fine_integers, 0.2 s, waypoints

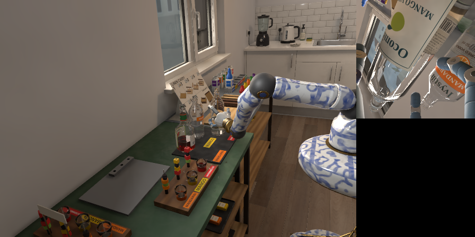R 686 -183 149, 74 -67 2, 68 74 -1, 103, tips 0 -89 144, 39 23 147, -39 22 146. Base. Camera 176 1066 707, 47 -79 -39, -87 -47 -9
68619,-18269,14884,5681,14781,-5887,10345,0,-8876,14437,3933,2267,14678,-3902,2244,14617,0,0,0

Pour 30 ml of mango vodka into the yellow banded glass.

70217,-19816,14852,5664,14822,-5848,10320,0,-8897,14451,3907,2241,14674,-3915,2242,14609,-1,4,0
